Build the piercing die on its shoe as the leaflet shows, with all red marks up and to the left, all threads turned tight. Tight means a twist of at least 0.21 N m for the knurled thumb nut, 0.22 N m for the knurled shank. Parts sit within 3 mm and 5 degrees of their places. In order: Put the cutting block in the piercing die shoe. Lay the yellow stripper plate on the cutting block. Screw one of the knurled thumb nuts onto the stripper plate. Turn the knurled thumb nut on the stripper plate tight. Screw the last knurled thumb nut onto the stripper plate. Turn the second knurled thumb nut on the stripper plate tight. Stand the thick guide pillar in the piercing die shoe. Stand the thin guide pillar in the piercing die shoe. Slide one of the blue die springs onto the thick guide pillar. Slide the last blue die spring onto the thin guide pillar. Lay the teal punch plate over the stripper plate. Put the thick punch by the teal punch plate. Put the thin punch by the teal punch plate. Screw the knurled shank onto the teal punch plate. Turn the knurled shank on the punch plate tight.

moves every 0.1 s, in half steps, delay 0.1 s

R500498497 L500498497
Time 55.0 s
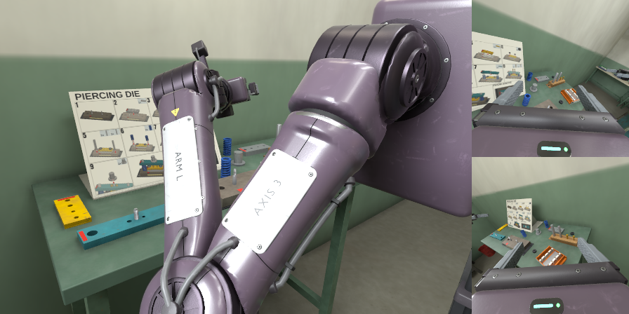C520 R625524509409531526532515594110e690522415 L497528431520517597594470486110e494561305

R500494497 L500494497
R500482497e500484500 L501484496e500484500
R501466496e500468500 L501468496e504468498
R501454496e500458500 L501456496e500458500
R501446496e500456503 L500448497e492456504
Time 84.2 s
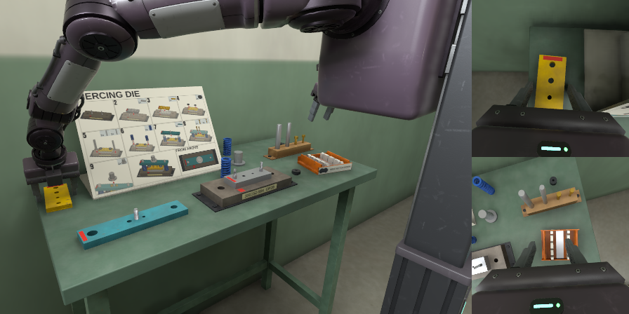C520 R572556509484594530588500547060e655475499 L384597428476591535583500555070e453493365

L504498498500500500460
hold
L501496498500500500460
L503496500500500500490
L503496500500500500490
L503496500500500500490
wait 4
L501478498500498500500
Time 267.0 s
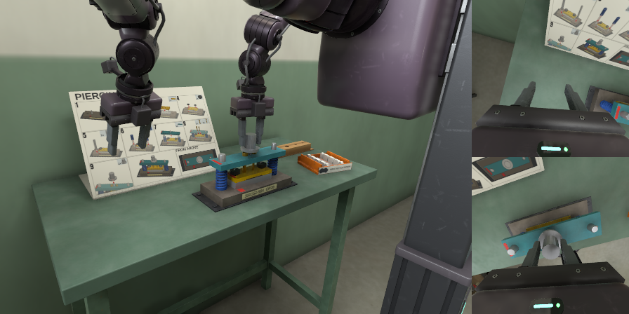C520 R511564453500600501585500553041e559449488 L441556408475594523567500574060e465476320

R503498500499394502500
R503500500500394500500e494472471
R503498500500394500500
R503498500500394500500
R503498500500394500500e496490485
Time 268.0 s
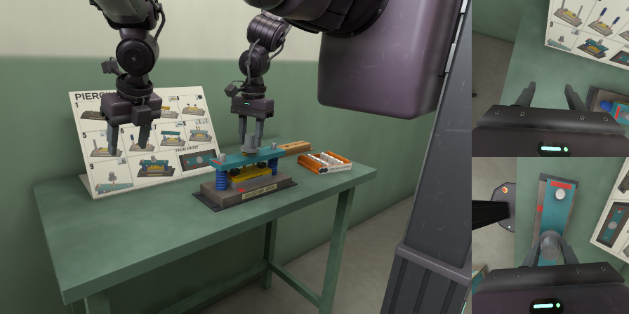C520 R511564453500600500414500551041e558439478 L441556408475594523567500574060e465477320

R503498500500394500500e497502498
R503500500500400500500
R503500500500438500500
hold
hold
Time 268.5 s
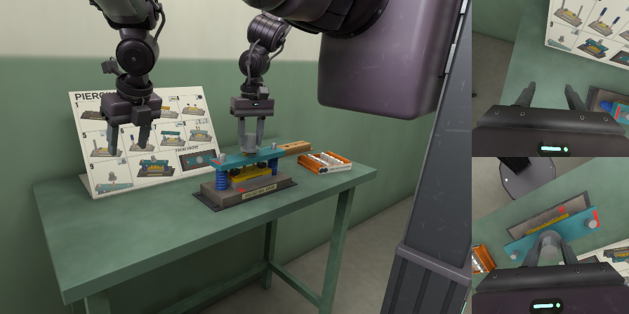C520 R511564452500600500406500466041e557438477 L441556408475594523567500574060e465477320

R503498502500500500460
hold
R503498500
hold
hold
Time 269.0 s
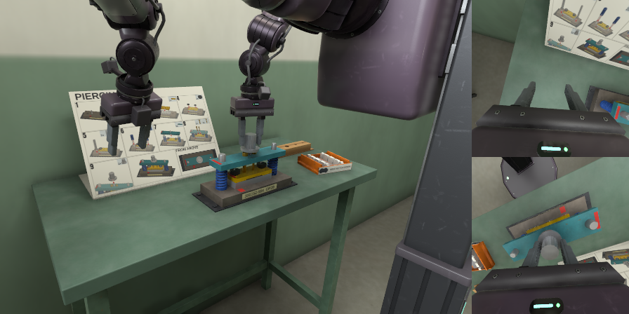C520 R511564453500600500406500465033e557438477 L441556408475594523567500574060e465477320

hold
R501498498500508500500
R501498498499546502500
R501498498499588502500
R501500498499606502500
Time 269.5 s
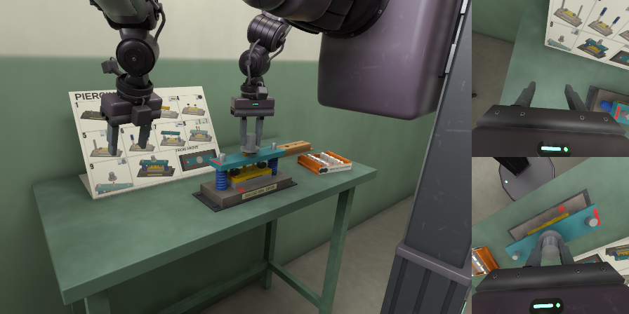C520 R511564453500600500402500479031e558439478 L441556408475594523567500574060e465477320

R501500498499610502500
R501500498499608502500
R501500498499608502500
R501500498499608502500
R501500498500608503500e502530521
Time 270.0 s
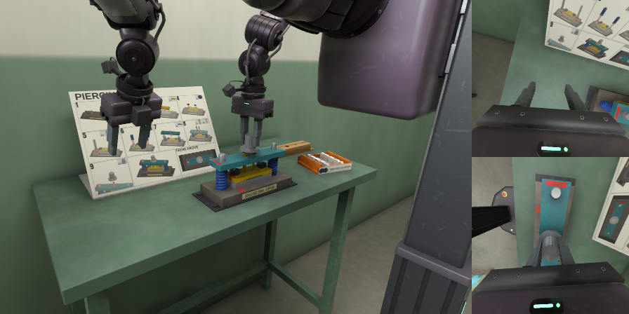C520 R511564453500600500432500573031e559447487 L441556408475594523567500574060e465477320

R504500498502608501500
R504500498500608500500
R501500498500608500500
R502500497500610500500e501530516
R502500497500608500500
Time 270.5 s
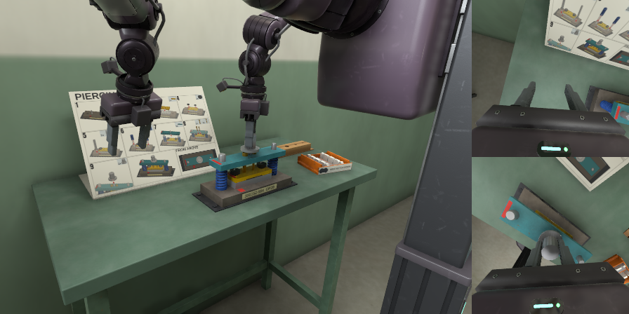C520 R511564453500600500529500596031e561456494 L441556408475594523567500574060e465477320

R502500497500608500500
R502500497500608500500e500528510
R502500497500608500500
R502500497500608500500
R502500497500608500500e497514500
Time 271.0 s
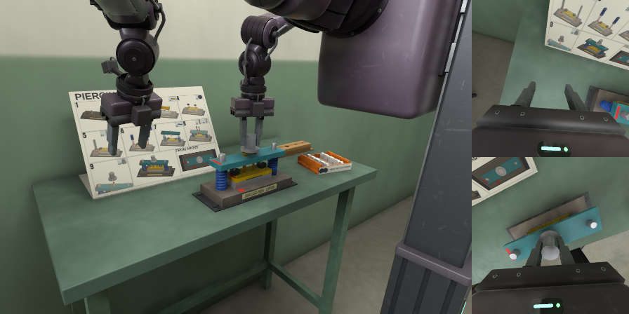C520 R511564453500600500599500513031e562466498 L441556408475594523567500574060e465476319

R501500496500608500500e497500498
R501500496500608500500e495494494
R501500496500608500500e497500498
R501500496500608500500e499508502
R501500496500608500500e497500498
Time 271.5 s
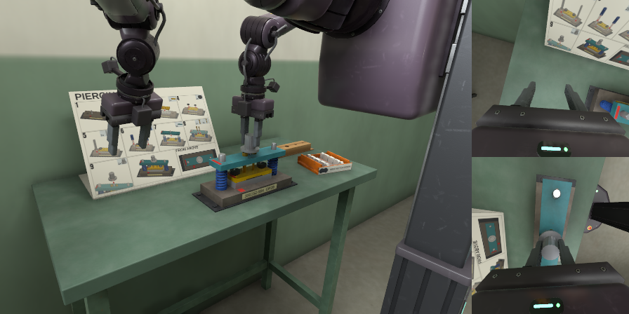C520 R511564453500600500561500421031e562466498 L441556408475594523567500574060e465477319

R501500496502608501500
R500500497502608501500e499520504
R500500497499602502510
R500498497500562500500
R500498497502520501500
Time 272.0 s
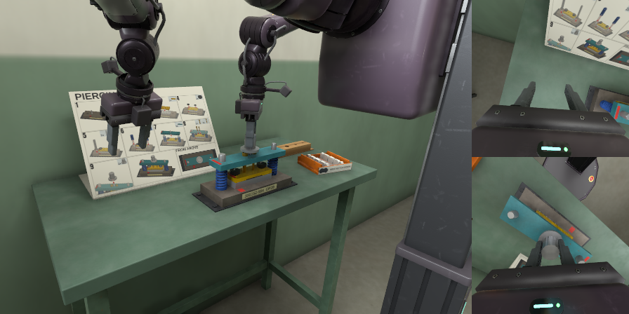C520 R511564453500600500474500403031e562469499 L441556408475594523567500574060e465477320

hold
hold
hold
hold
hold
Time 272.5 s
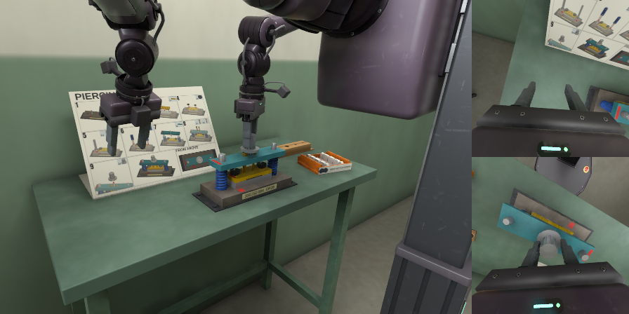C520 R511564452500600501466501406041e562470499 L441556408475594523567499574060e465477319

R504500501
hold
R504500501
R504500501
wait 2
R504498501500454500500
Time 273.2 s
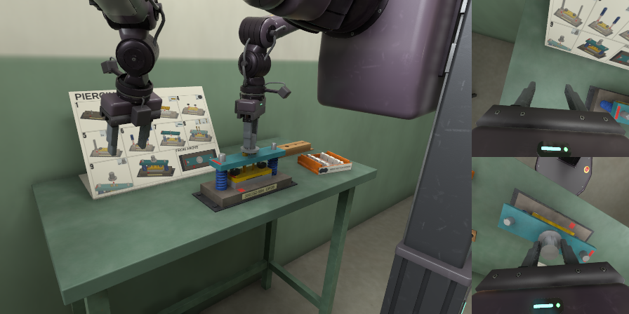C520 R511564453500600501466501406041e562470499 L441556408475594523567500574060e465476320

R503498500500408500500e496474492
R503498500500392500500
R503500500500392500500
R503500500500392500500e494474488
R503498500500392500500
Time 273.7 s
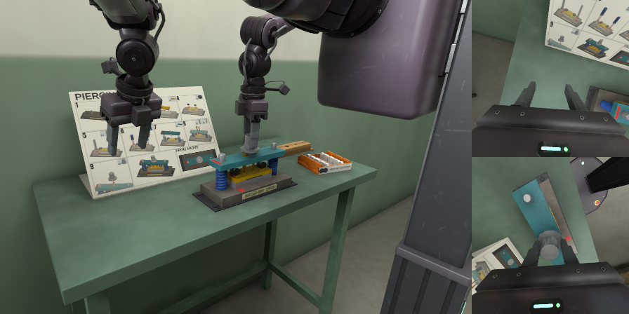C520 R511564453500600500540500408041e562465497 L441556408475594523567500574060e465477320

R504498501500392500500e494468484
R504498501500392500500
R503498500500392500500
R503498500500392500500e492470480
R503500500500392500500
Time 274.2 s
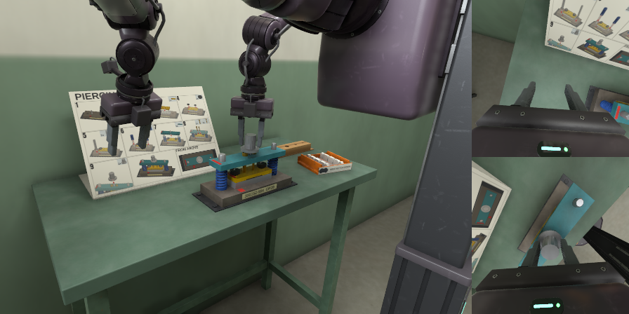C520 R511564453500600500600500499041e560454492 L441556408475594523567500574060e465477320

R503498500502392501500
R503498500500392500500e495468477
R502498501500392500500
R503498502500392500500
R504500501500390500500e492472473
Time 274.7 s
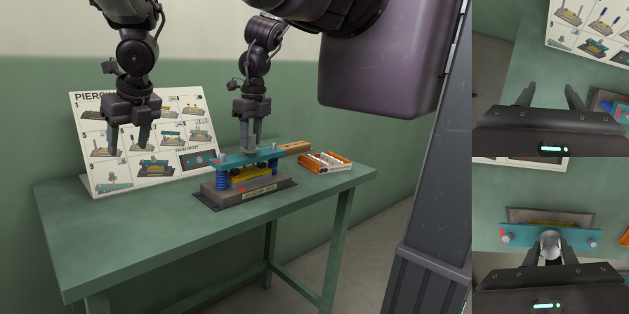C520 R511564453500600501560500580041e559448487 L441556408475594523567500574060e465477320

R503500500500392500500
R503498500500392500500
R503498500499392502500e494474467
R503498500500392500500e497486480
R503498500500392500500e498502499
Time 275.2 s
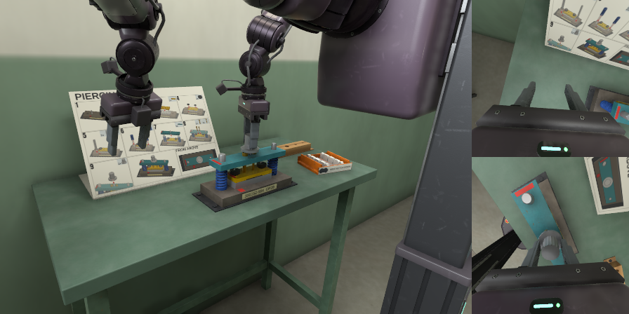C520 R511564453499600500452499587041e557439478 L441556408475594523567500574060e465477320

R503498500500392500500e497502500
R503500502500392500500e497502500
R503500500500392500500e498506503
R503498500500392500500e497502498
R503498500500400500500e497504500
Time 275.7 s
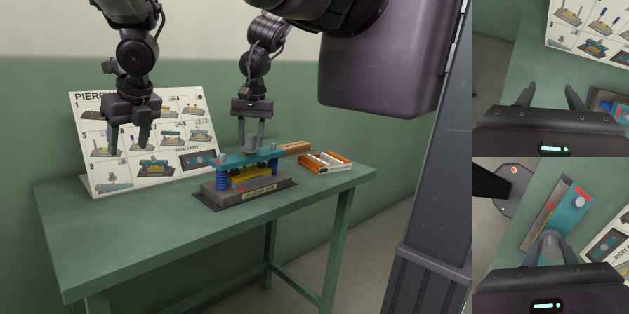C520 R511564453500600500401500513041e558439479 L441556408475594523567500574060e465476320

R503498500500438500500
R503498500500478500500e498506503
hold
R503500500500500500460
hold
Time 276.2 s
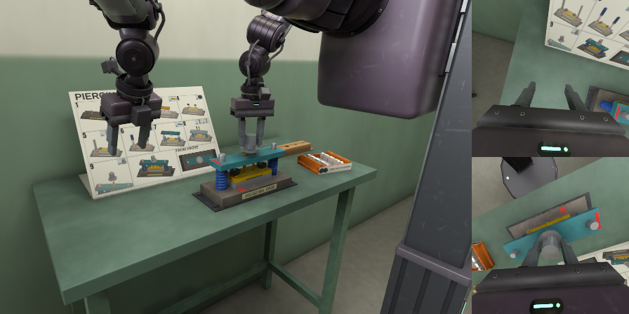C520 R511564453500600500407500465041e557440479 L441556408475594523567500574060e465476320

hold
hold
hold
hold
R503498500500508500500
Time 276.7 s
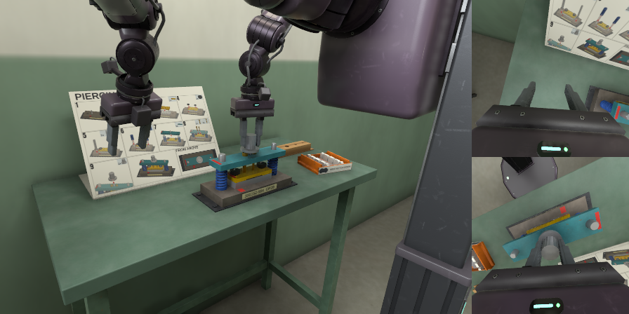C520 R511564453500600500406500465032e557440479 L441556408475594523567500574060e465476320

R503498500500548500500
R503498500500588500500
R503498500499604502500
R503498500499608502500
R503498500499608502500
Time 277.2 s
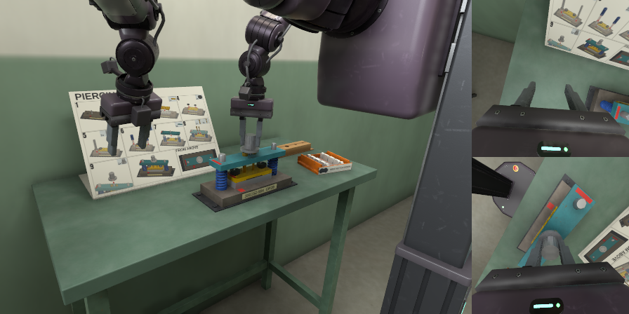C520 R511564453500600500404500530032e558444485 L441556408475594523567500574060e465476320

R503498500499608502500e504530522
R504498501499610502500
R504498501499608502500
R504498501500608500500
R504498501500608500500
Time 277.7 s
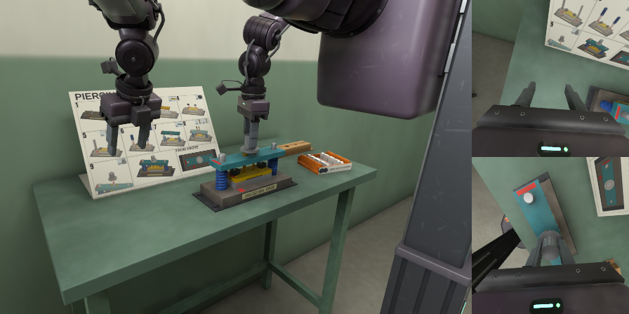C520 R511564453500600500488500599032e560455493 L441556408475594523567500574060e465477320

R504498498502608501500e501528513
R504498498502608501500
R504498498500610500500
R503500500500608500500e500526510
R503500500500608500500
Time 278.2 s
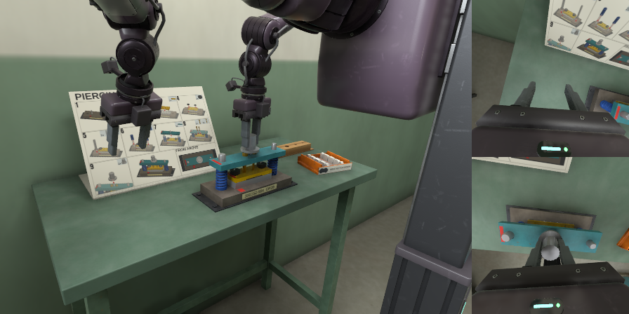C520 R511564453499600500573500568032e561462496 L441556408475594523567500574060e465477320

R504498498500608500500
R504498498500608500500e499512502
R504498498500608500500e498500499
R504498498500608500500e495496494
R504498498500608500500e497500498
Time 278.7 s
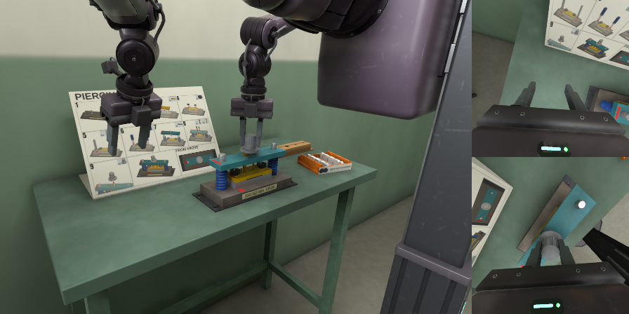C520 R511565453500600500596500472032e562466498 L441556408475594523567500574060e465477320

R504498498500610500500e495506497
R501498498500610500500e497498498
R501498498500608500500
R501498498500608500500e498500499
R501498498500608500500e498500499
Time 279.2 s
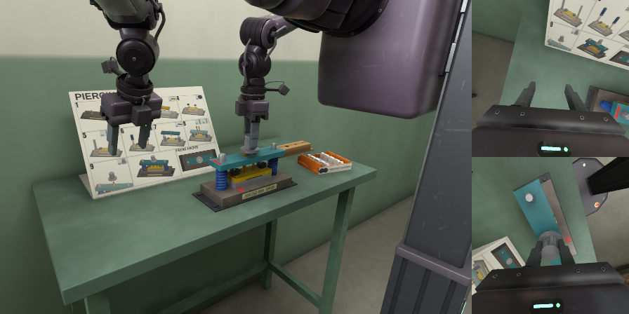C520 R511565453500600500524500403032e562467498 L441556408475594523567500574060e465476320

R501498498500600500510
R503498500500562500509
R503498500500522500500
hold
hold
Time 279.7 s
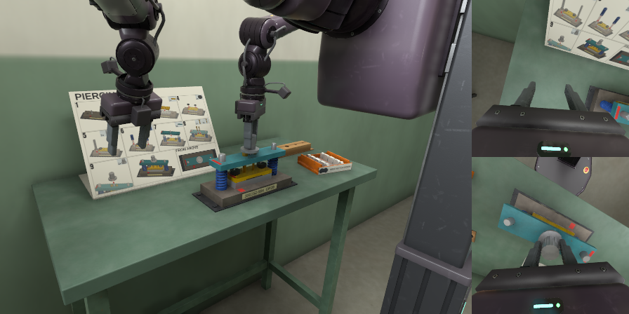C520 R511565453500600500466500406041e562469499 L441556408475594523567500574060e465477320

R503500500
hold
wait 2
R503498500500454500500e494480491
R503498500500408500500
R504498501502392501500
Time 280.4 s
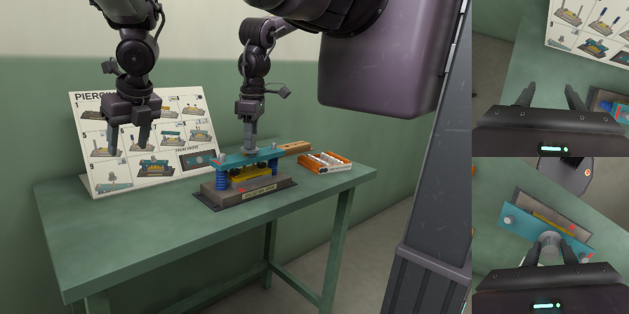C520 R511565453501600500489500401041e561466497 L441556408475594523567500574060e465477320

R504498501500392500500e495472489
R503498500500392500500
R502500501500392500500e493470485
R504500501500392500500
R503498500500392500500
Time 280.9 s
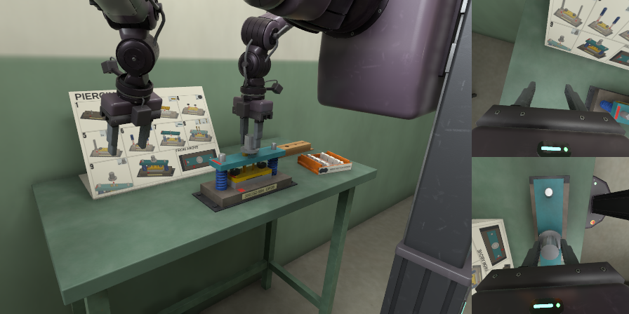C520 R511565453500600501574500433041e560459495 L441556408475594523567500574060e465476320

R503498500500392500500e493466478
R504498501500392500500
R503498500500392500500
R503498500500392500500
R503498500500392500500e495470477
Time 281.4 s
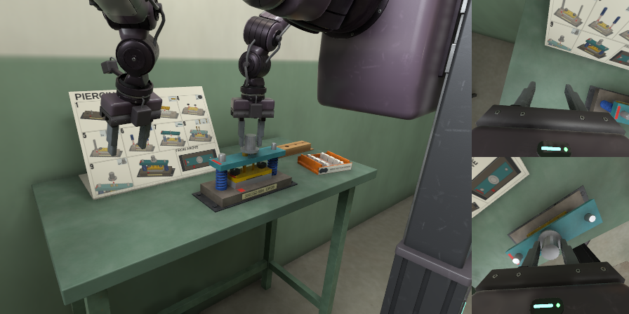C520 R511565453500600501592500539041e559450489 L441556408475594523567500574060e465477320

R503498500500392500500
R503500500499392502500e494470471
R503500500499392502500
R504498501500392500500
R504498501500392500500
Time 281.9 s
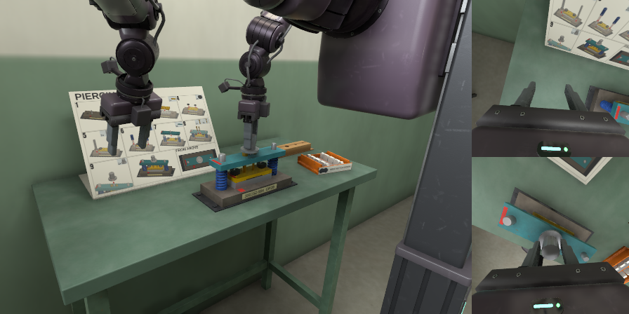C520 R511565453499600500523500597041e558442482 L441556408475594523567500574060e465476320

R503498500500392500500e496490485
R502498501500392500500e497504500
R502498501500392500500e498502499
R503500500500392500500e498500496
R503500500500392500500e498502499
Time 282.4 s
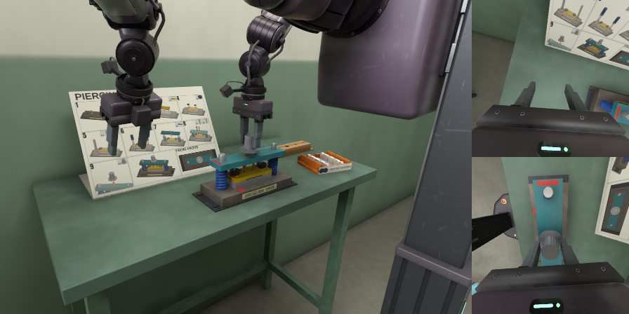C520 R511565453500600500427500569041e557440479 L441556408475594523567500574060e465476320

R503498500500392500500e497502500
R503498500500392500500e497502500
R503498500500398500500
R503498500500438500500
R504498501500480500500
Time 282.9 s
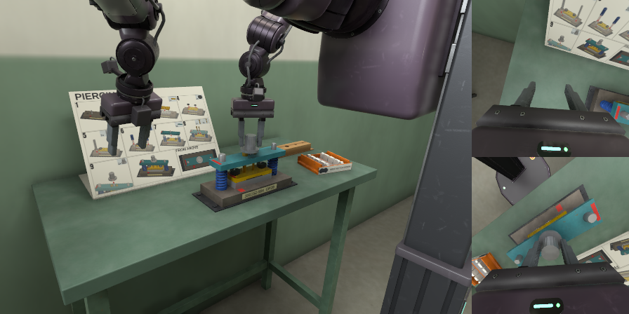C520 R511565453500600500404500474041e557439478 L441556408475594523567500574060e465477320

R504500501
R503500500500500500460
hold
hold
hold
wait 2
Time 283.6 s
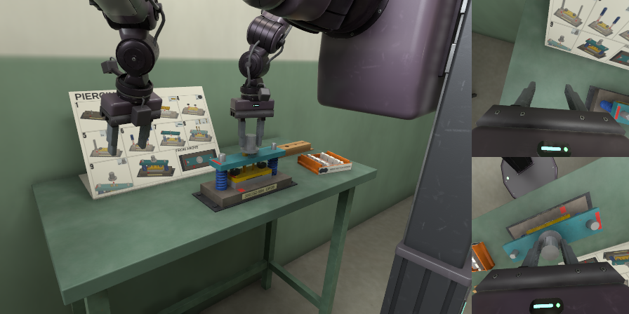C520 R511565453500600500406500465041e557438477 L441556408475594523567500574060e465477320

hold
hold
R503498500499508502500
R503498500499546502500
R503498500500588500500
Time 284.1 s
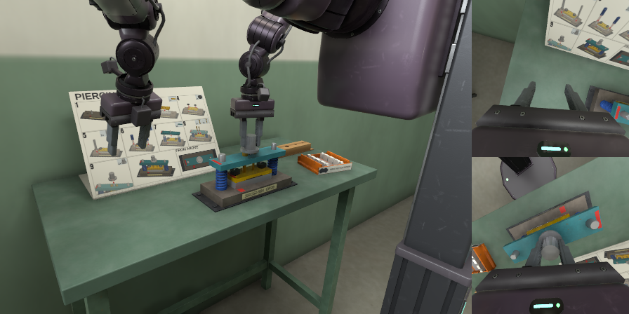C520 R511565453500600500402500480032e557439478 L441556408475594523567500574060e465477320

R503498500500604500500
R503498500500608500500
R504498501499608502500
R504498501499608502500
R504498501500608500500
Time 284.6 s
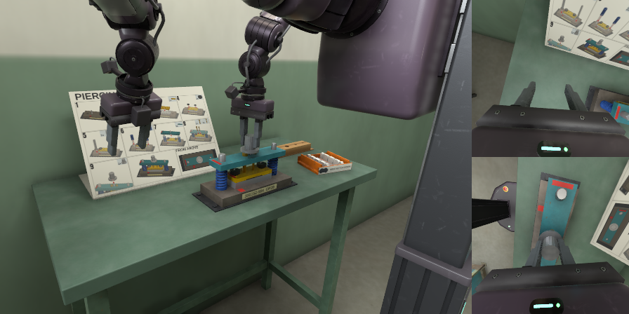C520 R511565453500600500425500566032e559446486 L441556408475594523567500574060e465477320

R504498501500608500500e502528518
R504498501500608500500
R506498499502608501500
R506498499502608501500
R504498501500608500500
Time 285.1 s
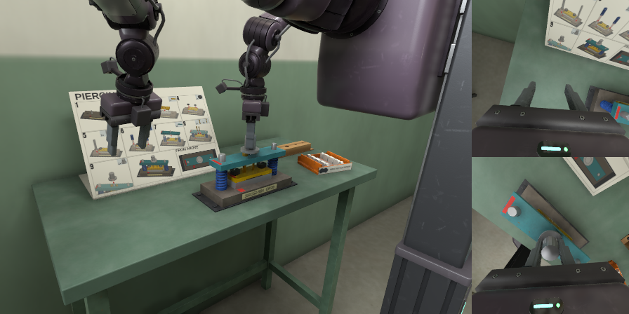C520 R511565453499600501519500598032e560455493 L441556408475594523567500574060e465477320

R503498500500608500500e501528513
R504498498500608500500
R504498498500608500500
R504498498500608500500e500526507
R504498498500608500500
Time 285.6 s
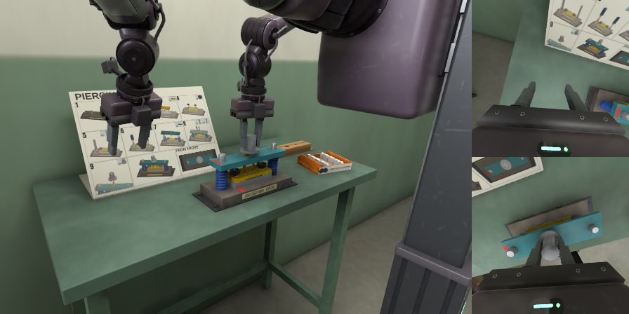C520 R511565453500600501594500533032e561463497 L441556408475594523567500574060e465476320

R504498498500610500500e499512502
R504498498500610500500e497502498
R502498497500608500500e495504497
R502498497500608500500e497500498
R501498498500608500500
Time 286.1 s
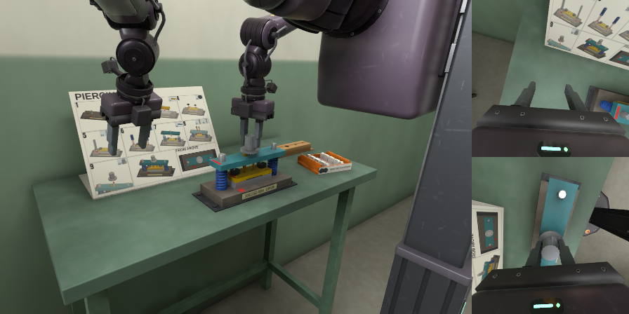C520 R511565453500600500576500435032e562467498 L441556408475594523567500574060e465477319

R501498498500608500500e497500498
R501498498500608500500e498496499
R501498498500608500500
R501498498500602500510
R501498498500562500509
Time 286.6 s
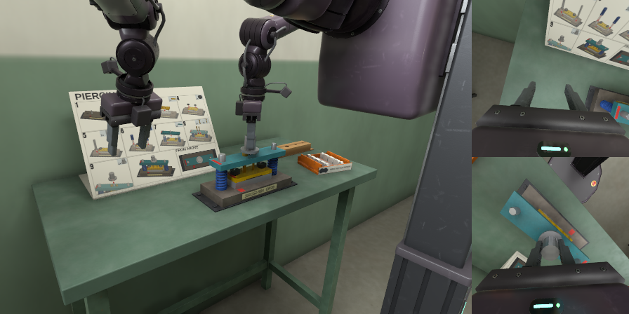C520 R511565453500600500474500403032e562470499 L441556408475594523567500574060e465477320

R501498498500520500500e497502498
hold
hold
hold
hold
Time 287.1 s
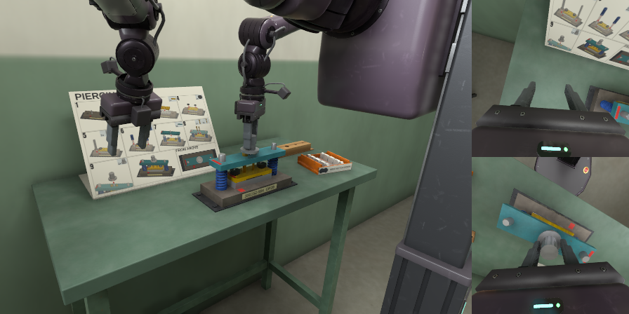C520 R511565452500600500466500406041e562470499 L441556408475594523567500574060e465476320

hold
R504500501502454501500
R504500501502408501500e494476491
R503498500500394500500
R503498500500392500500
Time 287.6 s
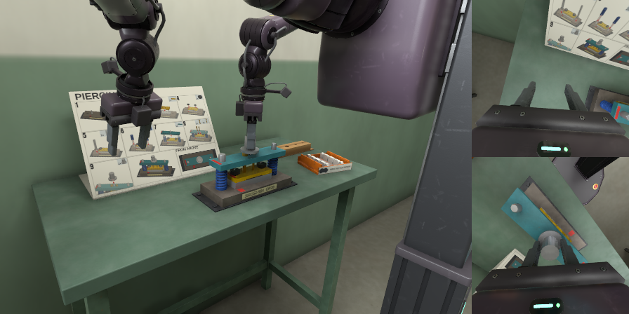C520 R511565453500600501520501402041e562466498 L441556408475594523567500574060e465477320

R503498500500392500500e493468485
R503498500500392500500
R504498501500392500500
R503498500500392500500e493470483
R503498500500392500500
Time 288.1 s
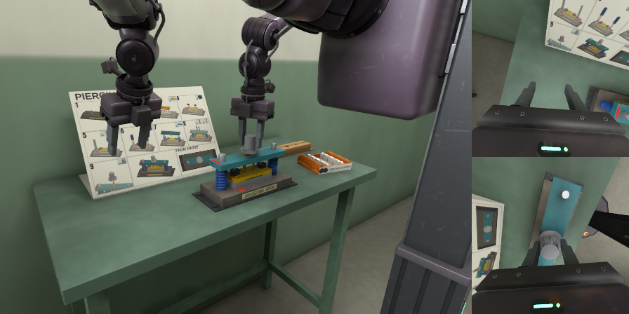C520 R511565453500600500591500458041e561460495 L441556408475594523567500574060e465477320

R503498500500392500500
R503500500500392500500e494470481
R503500502500392500500
R503498500500392500500
R503498500500392500500e492470473
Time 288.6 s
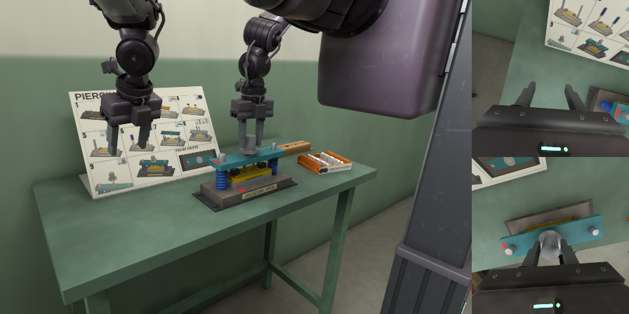C520 R511565453500600500582500558041e559451490 L441556408475594523567500574060e465476320

R503498500500392500500
R503498500499392502500
R503498500499392502500e494472471
R504498501500392500500
R504498501500392500500
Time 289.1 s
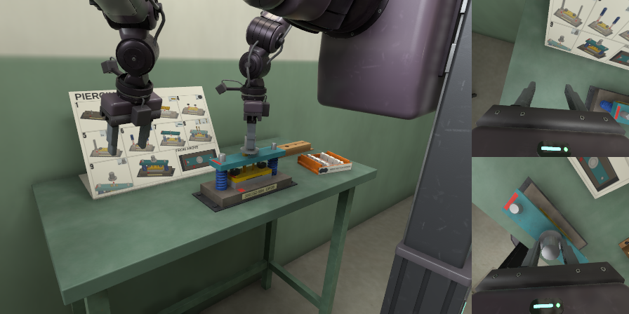C520 R511565453500600500492500600041e558443483 L441556408475594523567500574060e465476320

R503500500500392500500e496492488
R503500500500392500500e498506503
R502498501500392500500e499504502
R502498501500392500500e498500496
R503498500500392500500e497502498
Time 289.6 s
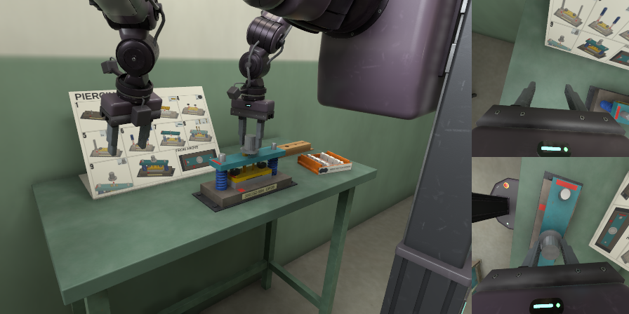C520 R511565453500600500406500534041e557440479 L441556408475594523567500574060e465477320

R504498498500392500500e497502500
R503500500500400500500e498506503
R503500500500438500500
R503498500500478500500
hold
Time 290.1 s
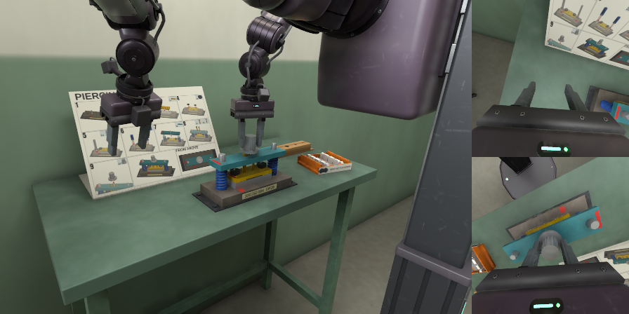C520 R511565453500600500406500466041e557440479 L441556408475594523567500574060e465477320

R503500500500502500460
hold
hold
hold
R504498501
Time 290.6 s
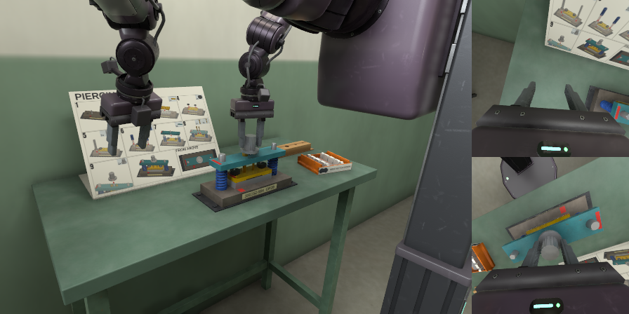C520 R511565453500600500406500466031e557440479 L441556408475594523567500574060e465477320

hold
R503498500499506502500
R503498500499540502500
R503498500500578500500
R503498500500594500500
